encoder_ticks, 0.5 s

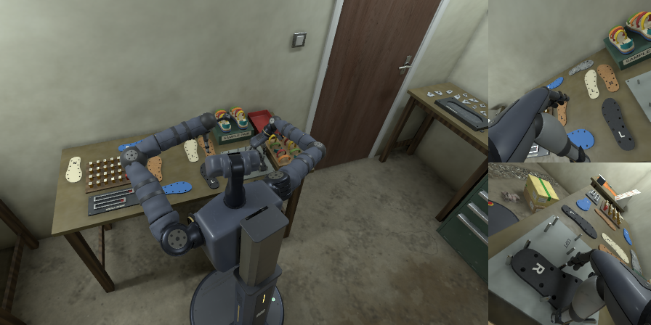R joints 66 77 -70 80 122 -78 -81, 474 -440 7, 0 1 -100, 19 98 1, 85, tips 15 -3 124, 24 97 126, 6 97 125, -10 40 66, -22 39 59. L joints 117 4 -82 94 80 -98 89, 468 -92 259, 0 0 -100, -100 0 0, 96, tips 15 12 123, 21 -106 124, 4 -106 125, -13 -107 122, -28 -104 102. Torso joints 590. Base. Camera -463 356 1143, 57 -43 -70, -57 -82 4
2804,2922,1250,2963,3439,1156,1121,85,15,-3,124,24,97,126,6,97,125,-10,40,66,-22,39,59,3376,2098,1113,3120,2961,936,3055,96,15,12,123,21,-106,124,4,-106,125,-13,-107,122,-28,-104,102,590,0,0,2048

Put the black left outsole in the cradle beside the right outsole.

2857,2899,1291,3058,3404,1142,1280,85,15,-3,124,24,97,126,6,97,125,-10,40,66,-21,39,59,3376,2098,1113,3120,2961,936,3055,96,15,12,123,21,-106,124,4,-106,125,-13,-107,122,-28,-104,102,590,0,0,2048
